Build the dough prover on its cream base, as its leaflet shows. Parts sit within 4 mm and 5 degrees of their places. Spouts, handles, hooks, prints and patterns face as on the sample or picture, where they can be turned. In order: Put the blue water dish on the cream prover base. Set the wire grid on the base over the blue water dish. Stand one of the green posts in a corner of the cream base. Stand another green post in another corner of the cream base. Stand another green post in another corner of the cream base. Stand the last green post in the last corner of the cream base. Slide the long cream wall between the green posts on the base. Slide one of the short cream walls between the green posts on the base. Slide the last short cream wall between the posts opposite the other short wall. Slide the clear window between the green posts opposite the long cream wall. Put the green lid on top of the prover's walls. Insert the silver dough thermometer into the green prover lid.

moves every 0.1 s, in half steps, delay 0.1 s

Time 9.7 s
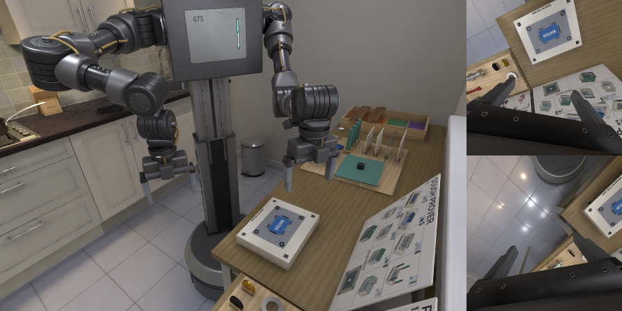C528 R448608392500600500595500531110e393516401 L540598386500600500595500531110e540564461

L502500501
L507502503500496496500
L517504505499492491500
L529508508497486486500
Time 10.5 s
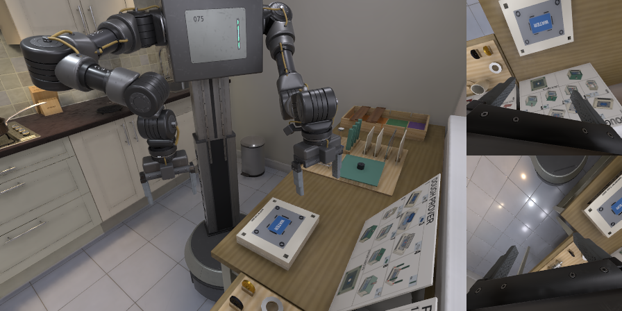C528 R448608392500600500595500531110e393516401 L551601389518598498587485547110e549568464

L567526531487470464500e556524537
L569528536483470462500e562522542
L572530540480470461500e575520548
L573532538473476462500e583514551
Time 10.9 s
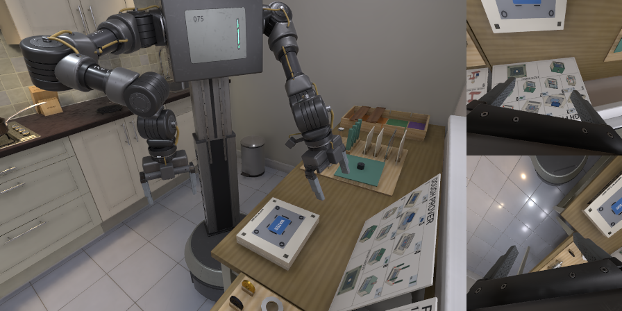C528 R448608392500600500595500531110e393516401 L564606395543590493570472565110e561572472

L573528527465486461500e593504551
L572522509457502464500e608486548
L568512488454520471500e618464540
L560508471457540484500e626440532
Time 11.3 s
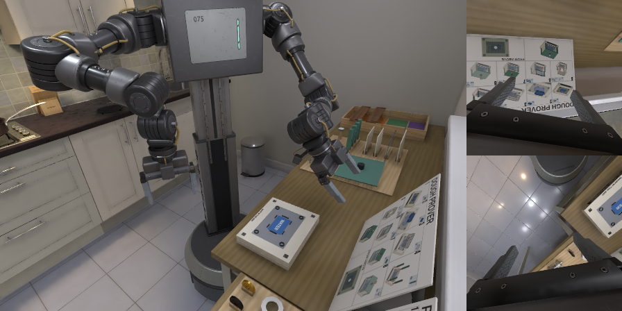C528 R448608392500600500595500531110e393516401 L578610397562573471563475573110e581570481

L548508469469552496500e622422524
L542514483485556504500e612412522
L540522508501554513500e603406524
L544530540514546519500e593408531
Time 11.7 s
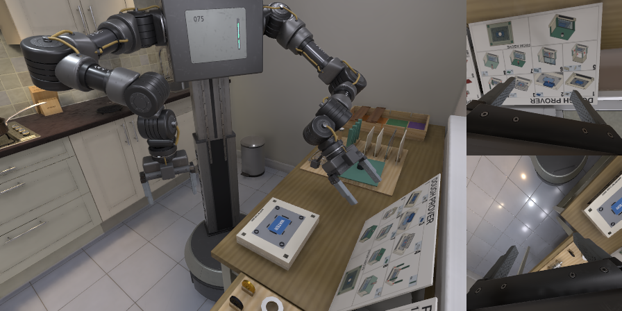C528 R448608392500600500595500531110e393516401 L587613394547567443585484550110e603554485

L551538574527536524500e584410538
L558544603535526526500e573414542
L564542630540514528500e565414545
L565538648545504528500e557420549
